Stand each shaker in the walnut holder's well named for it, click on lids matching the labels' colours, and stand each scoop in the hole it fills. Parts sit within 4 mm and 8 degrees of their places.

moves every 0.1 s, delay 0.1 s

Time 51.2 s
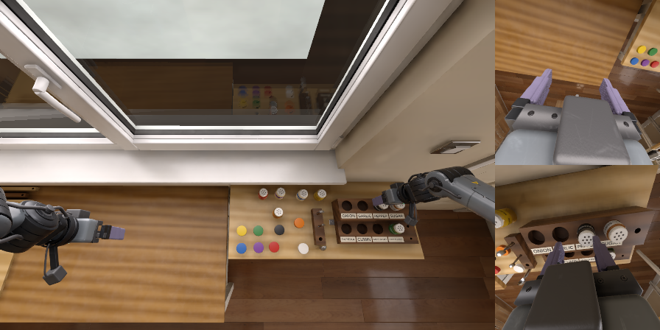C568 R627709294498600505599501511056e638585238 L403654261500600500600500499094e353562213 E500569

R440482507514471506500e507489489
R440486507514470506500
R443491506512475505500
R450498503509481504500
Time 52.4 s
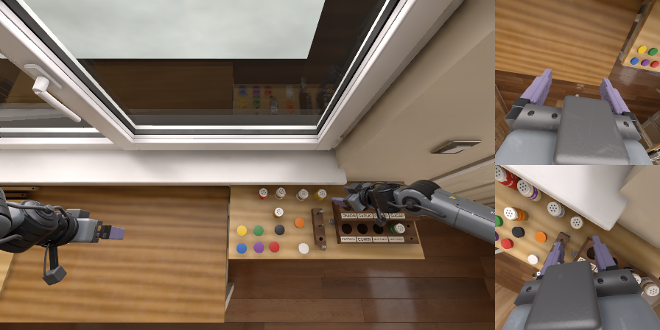C568 R588704299478594526577500564056e637586238 L403654261500600500600500499094e353562213 E500569

R496514504509500508500
R493529508517500515500
R492544507513500511500
R490551512507500505500e476539519
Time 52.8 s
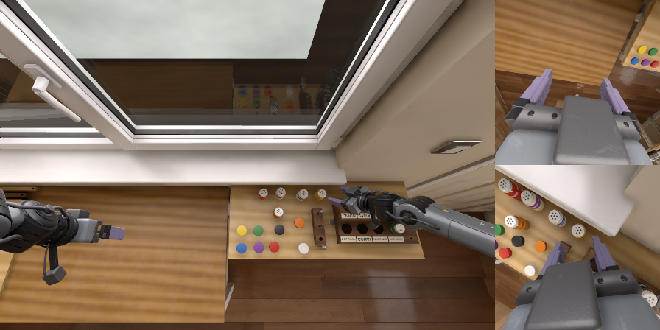C569 R586716301466585540577501564056e635595237 L403654261500600500600500499094e353562213 E500569

R489548514e472537522
R492540510501500501500e474532516
R494532506e478526510
R495525505500500500472
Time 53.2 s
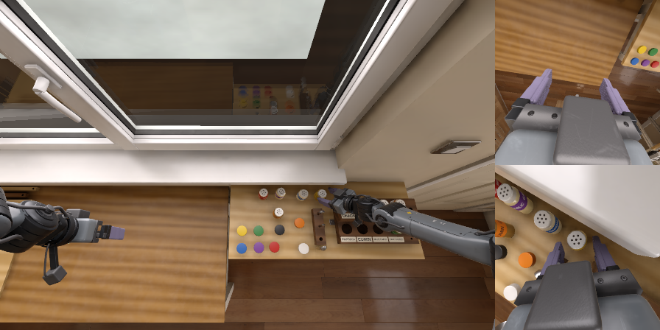C568 R582735306463583542577501564056e623609245 L403654261500600500600500499094e353562213 E500569

R497514504
hold
R501500500
hold
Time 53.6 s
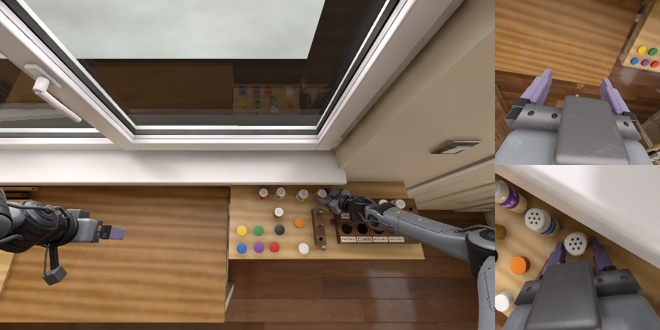C568 R581738307464583542577501564041e621613246 L403654261500600500600500499094e353562213 E500569

hold
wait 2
R503485497
R506469493
R510458492
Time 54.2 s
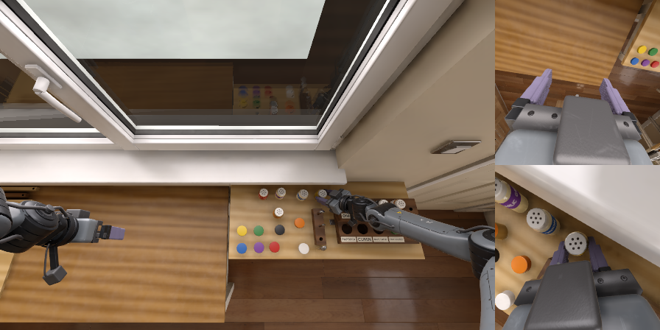C568 R582734306464583542577501564040e626607244 L402654261500600500600500499094e353562213 E500569

R509454490500500500500
R509453489e526462480
R511456488e522466479
R520472485500503500500e517476476
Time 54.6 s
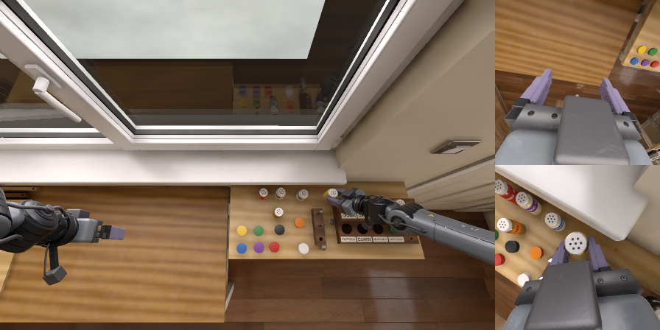C568 R586713301465583543577500564040e637591235 L403654261500600500600500499094e353562213 E500569

R531490480500508500500e512486476
R542500475500515501500e510489474
R550503471501521501500e509490473
R555504469501526500500
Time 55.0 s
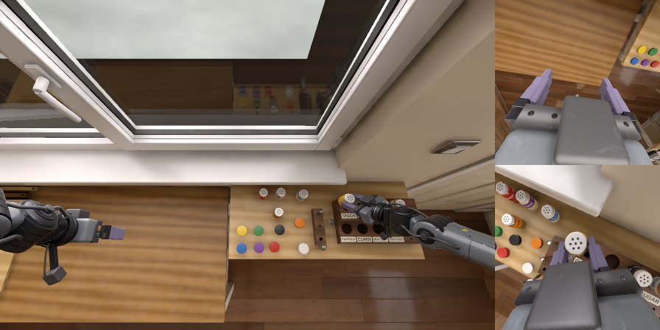C568 R602709291472583548587501550040e642585223 L403654261500600500600500499094e353562213 E500569

R555506469500528499500
R554508469500526499500
R552513470500522500500
R542523475500516500500
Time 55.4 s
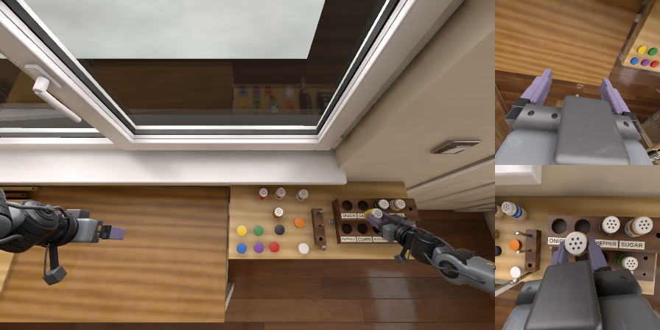C568 R626712277493583555599500512040e644583215 L403654261500600500600500499094e353562213 E500569

R530531481500509500500
R515529490500504500500
R505521496
R501513500
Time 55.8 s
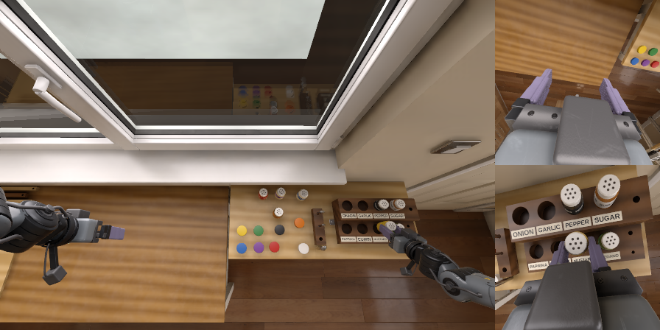C568 R637724270500583556600501500040e641593219 L403654261500600500600500499094e353562213 E500569

R500507500
hold
R500501500
hold
